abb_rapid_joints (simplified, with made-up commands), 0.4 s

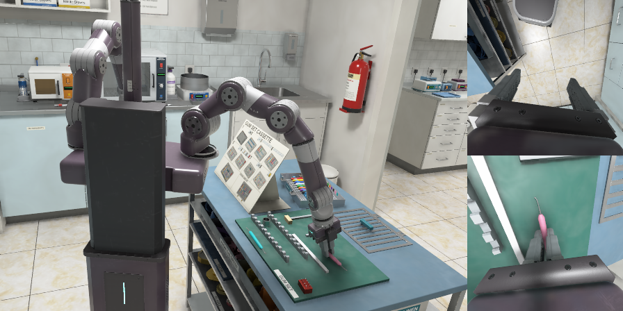R joints 110 46 48 62 49 17 -2, -51 -642 28, 14 -28 -95, 41 -86 31, 11. L joints -7 13 34 106 0 27 7, 385 148 199, 0 0 -100, 0 100 0, 94. Torso joints 834. Base. Camera -1173 -322 776, 93 1 -36, 4 -100 7
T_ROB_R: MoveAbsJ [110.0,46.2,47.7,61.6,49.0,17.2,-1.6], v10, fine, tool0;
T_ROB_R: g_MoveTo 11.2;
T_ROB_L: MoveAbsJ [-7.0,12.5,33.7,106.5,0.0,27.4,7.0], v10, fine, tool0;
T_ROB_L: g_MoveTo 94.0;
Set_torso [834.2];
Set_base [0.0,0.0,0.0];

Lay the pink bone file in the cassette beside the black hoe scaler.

T_ROB_R: MoveAbsJ [109.3,40.6,44.3,68.9,43.4,18.8,2.8], v100, fine, tool0;
T_ROB_R: g_MoveTo 0.3;
T_ROB_L: MoveAbsJ [-6.9,12.5,33.7,106.5,0.1,27.4,6.8], v10, fine, tool0;
Set_base [0.1,0.0,0.0];
